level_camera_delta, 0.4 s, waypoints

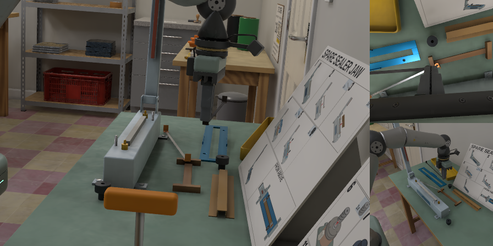R 61 251 1131, -1 100 -1, -21 -1 -98, 1. Base. Camera 360, 2 23 97, 100 -7 0

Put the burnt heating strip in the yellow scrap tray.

R603534565501510499499 B500500500
